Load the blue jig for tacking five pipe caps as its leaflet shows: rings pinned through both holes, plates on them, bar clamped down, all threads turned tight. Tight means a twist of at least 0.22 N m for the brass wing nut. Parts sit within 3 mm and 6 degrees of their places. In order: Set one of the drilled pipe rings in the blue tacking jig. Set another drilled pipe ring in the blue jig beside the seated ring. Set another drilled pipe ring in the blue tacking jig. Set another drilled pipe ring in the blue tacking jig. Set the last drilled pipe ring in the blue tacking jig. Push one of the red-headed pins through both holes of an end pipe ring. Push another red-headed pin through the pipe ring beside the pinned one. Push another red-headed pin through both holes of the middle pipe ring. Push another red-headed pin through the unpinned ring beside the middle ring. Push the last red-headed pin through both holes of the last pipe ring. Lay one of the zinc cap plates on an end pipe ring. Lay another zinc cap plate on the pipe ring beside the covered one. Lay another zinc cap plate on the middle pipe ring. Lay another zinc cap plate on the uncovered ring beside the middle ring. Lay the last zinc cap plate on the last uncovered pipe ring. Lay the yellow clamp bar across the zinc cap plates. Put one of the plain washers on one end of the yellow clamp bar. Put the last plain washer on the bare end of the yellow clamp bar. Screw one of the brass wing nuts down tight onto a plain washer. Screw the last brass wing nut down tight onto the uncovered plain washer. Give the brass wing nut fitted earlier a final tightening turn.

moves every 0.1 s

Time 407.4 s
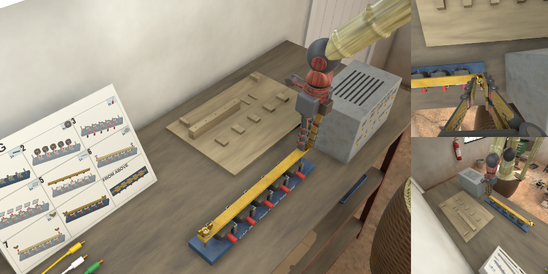C542 R572696463501600500578499563015e638554427

R501498500500553500500
R501498500500556500500
R502498500500557500500
R502498500500557500500
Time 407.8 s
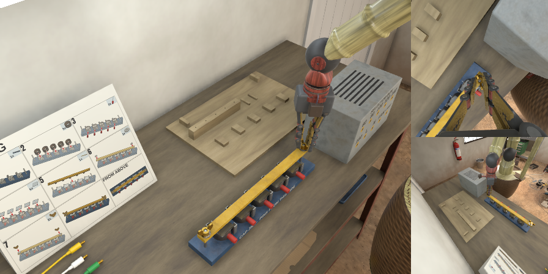C542 R572696463501600500600499495015e638554427

R502498500500556500500
R502498500500556500500
R502498500500557500500
R502498500500557500500
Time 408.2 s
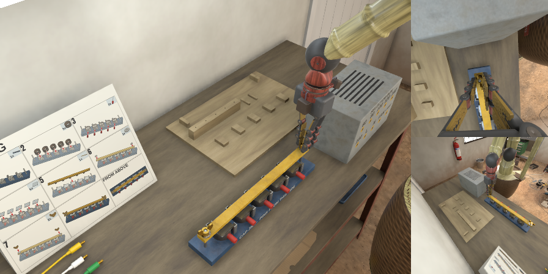C542 R571696463501600500555499416015e638554427

R502498500500556500500
R502498500501556500500
R502498500501557500500
R502499500500557500500
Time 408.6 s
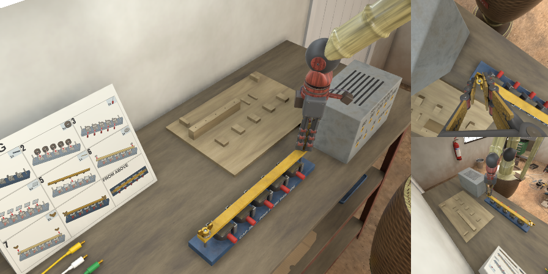C542 R572696463501600501475501403015e638554427

R502499499500556500500
R502499499500556501500
R502499499500557501500
R502499499500557501500
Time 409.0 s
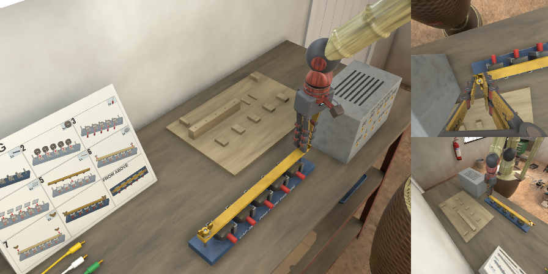C542 R572697463501600501411501454015e638554427

R502499499500556500500
R502499499500556501500
R502499499500557501500
R502499499500557501500
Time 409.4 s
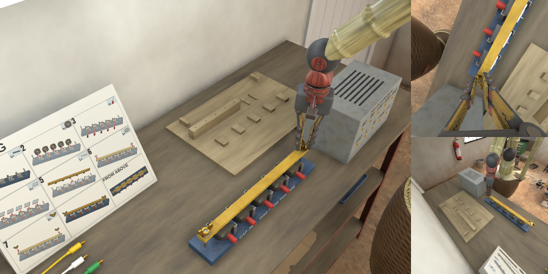C542 R572697463501600500406501535015e638554427

R502499499500556500500
R501499499500556500500
R501499499500557501500
R501499499500557501500
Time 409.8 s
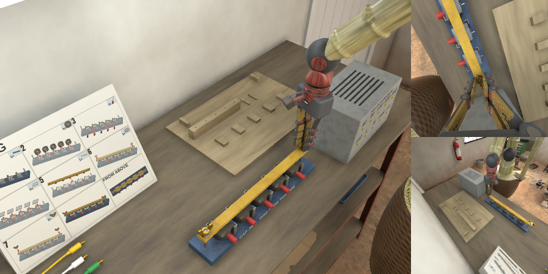C542 R572697463501600500464500593015e638554427

R501499499500557501500
R501499500500555500500
R501499500500537500500
R501499500500515500500
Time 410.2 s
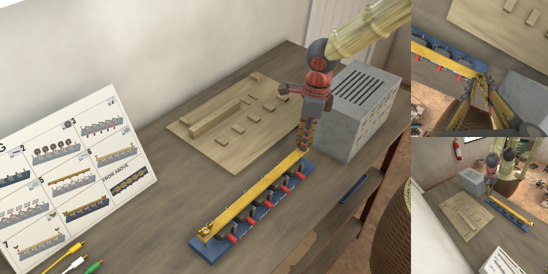C542 R572697463501600500526500596015e638554427

hold
hold
R501499500500500500533
hold
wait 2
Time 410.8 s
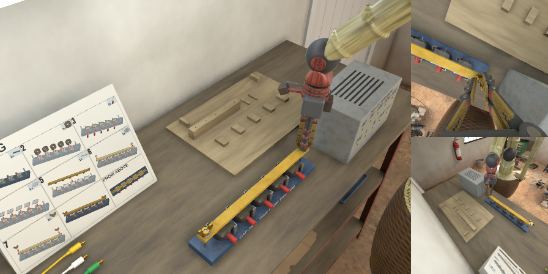C542 R572697463501600500527500596018e637554427

hold
hold
hold
hold
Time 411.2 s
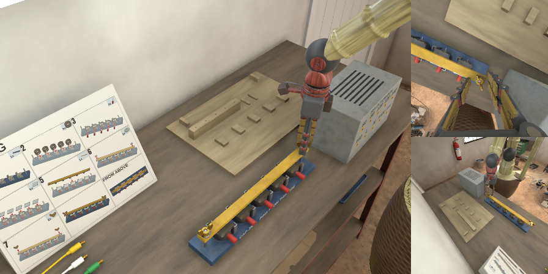C542 R572697463501600500527500596048e637554427

hold
hold
R502498499500492500500
R502498499500472500500
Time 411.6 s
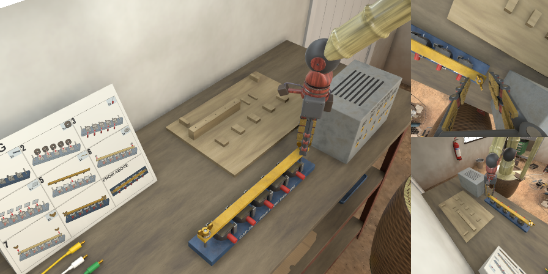C542 R572697463501600500518500598048e637554427

R502498500500456501500
R501498500500449501500
R502498500500448500500
R502499500500447500500
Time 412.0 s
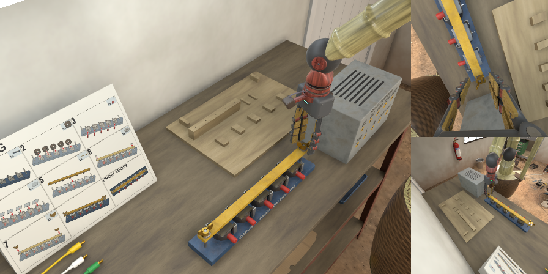C542 R572697463500600500454500589048e638554427

R502499500500448500500
R502499500500448500500
R501498500500448500500
R501498500500448500500
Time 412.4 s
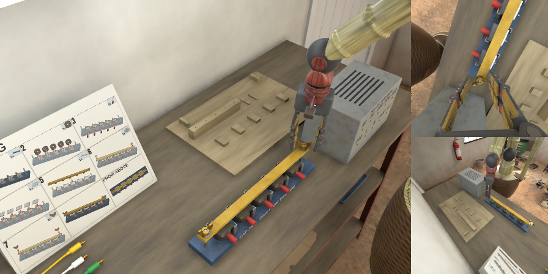C542 R572697463500600500402500522048e638554427

R501498500500448500500
R502499500500447500500
R502499500500447500500
R501498500500448500500
